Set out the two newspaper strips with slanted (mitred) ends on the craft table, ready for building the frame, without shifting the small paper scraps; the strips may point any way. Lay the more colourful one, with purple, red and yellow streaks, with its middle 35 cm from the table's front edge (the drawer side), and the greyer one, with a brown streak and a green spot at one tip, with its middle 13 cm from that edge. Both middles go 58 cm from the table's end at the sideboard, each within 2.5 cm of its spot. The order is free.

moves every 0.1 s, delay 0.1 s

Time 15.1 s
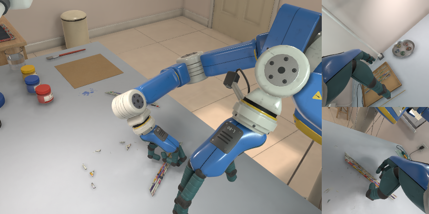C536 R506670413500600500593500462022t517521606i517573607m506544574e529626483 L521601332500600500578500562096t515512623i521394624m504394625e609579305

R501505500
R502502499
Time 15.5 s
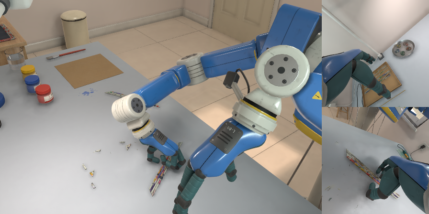C536 R506672413500600500592500462022t517521606i517573607m506544574e529627483 L521601332500600500578500562096t515512623i521394624m504394625e609579305

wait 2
Ri500499501
hold
R501499500
R501500500
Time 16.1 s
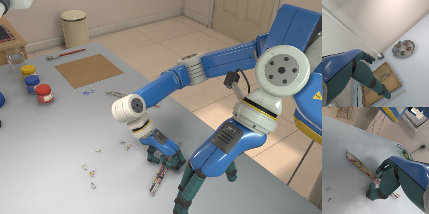C536 R506672413500600500592500462021t517521606i517572607m506544574e529627483 L522601332500600500578500562096t515512623i521394624m504394625e609579305

hold
Ri499500500
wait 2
Rt500505500i500495500
hold
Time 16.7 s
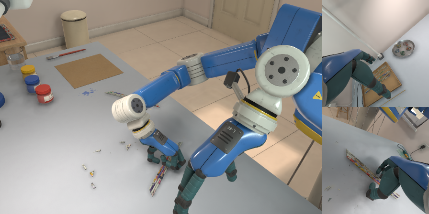C536 R506672413500600500592500462021t517522606i517572607m506544574e529627483 L522601332500600500578500562096t515512623i521394624m504394625e609579305

Ri501495500
Ri501495501
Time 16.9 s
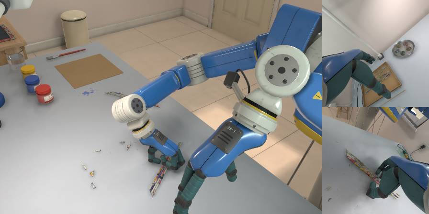C536 R505672413500600500592500462015t517526606i517568607m506544574e529627483 L521601332500600500578500562096t515512623i521394624m504394625e609579305

hold
Rt500497500i500496501
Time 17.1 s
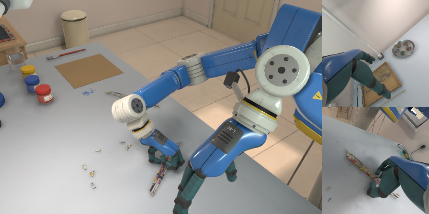C536 R506672413500600500592500462013t517527606i518565608m506544574e529627483 L522601332500600500578500562096t515512623i521394624m504394625e609579305

Ri500495500
Ri500495500
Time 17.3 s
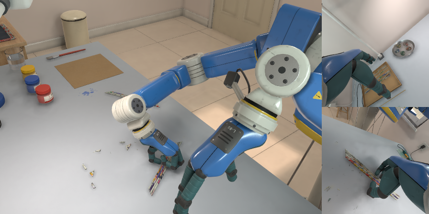C536 R506672413500600500592500462014t517525606i518563608m506544574e529627483 L522601332500600500578500562096t515512623i521394624m504394625e609579305

Ri500495500
Rt500499500i500495500
